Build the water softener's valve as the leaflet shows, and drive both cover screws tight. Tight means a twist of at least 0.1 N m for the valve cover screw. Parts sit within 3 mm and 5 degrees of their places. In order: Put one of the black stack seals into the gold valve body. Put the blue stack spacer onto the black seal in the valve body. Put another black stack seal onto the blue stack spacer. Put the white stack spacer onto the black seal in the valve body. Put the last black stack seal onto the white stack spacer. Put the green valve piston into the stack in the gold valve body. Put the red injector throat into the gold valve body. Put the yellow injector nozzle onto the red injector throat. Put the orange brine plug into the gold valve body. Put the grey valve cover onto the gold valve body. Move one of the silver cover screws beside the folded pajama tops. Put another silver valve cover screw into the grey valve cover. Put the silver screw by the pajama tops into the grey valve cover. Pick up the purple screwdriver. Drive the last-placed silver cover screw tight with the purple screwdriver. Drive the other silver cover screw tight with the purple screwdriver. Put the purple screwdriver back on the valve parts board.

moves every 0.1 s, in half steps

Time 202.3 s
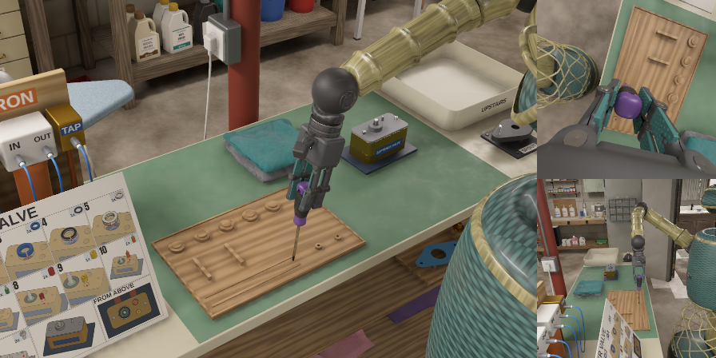C537 R520714523484598489442500582032e630624585

R498520500512500481490
R500520500507500491500
R502520500505500494500
hold
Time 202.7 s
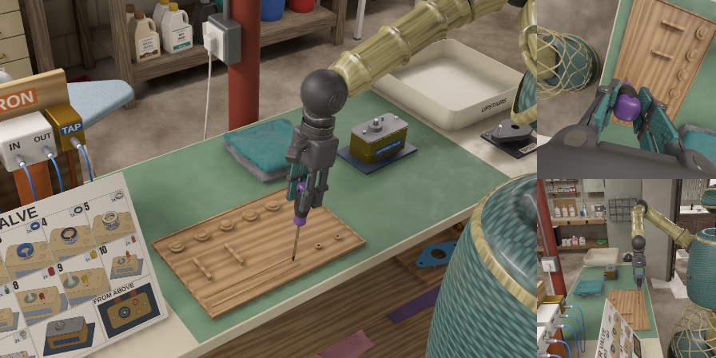C537 R519714523490599493442500581031e625621582

hold
hold
R498514502502492496500
R498504504502482496500
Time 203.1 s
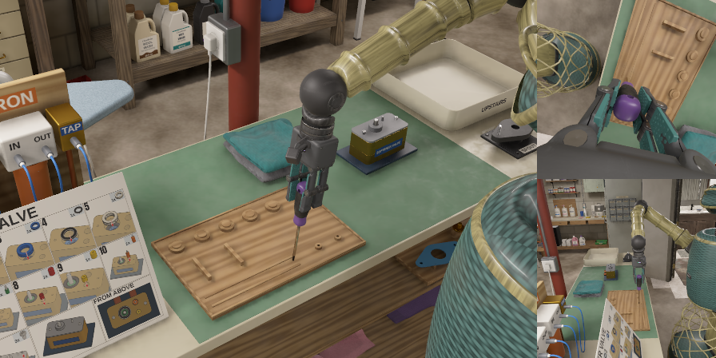C537 R519714523491599493439500579031e625621582

R495482506503470494500
R497452506504462496500
R499420510504456498500
R504402522502456498500
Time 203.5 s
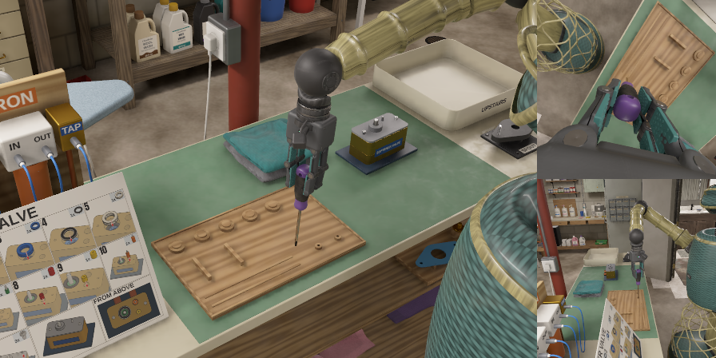C537 R519702525495600494419500558031e626622582

R514398544502454496500
R522406562502454496500
R534428582504454498500
R542450601504454498500
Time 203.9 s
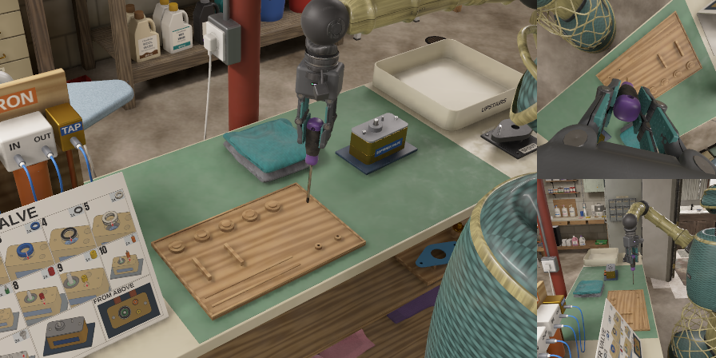C537 R523685536498600494405500531031e636623585

R551472614504454496500
R553488620504454496500
R556496622504454498500
R558500622504454498500
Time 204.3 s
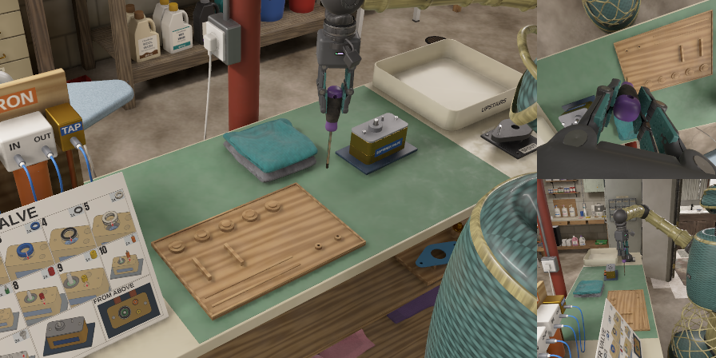C537 R535681564501600497400500493031e650632590

R560502624504454498500
R558502626504454498500
R558502624504454500500
R558504622502454500500e553548513
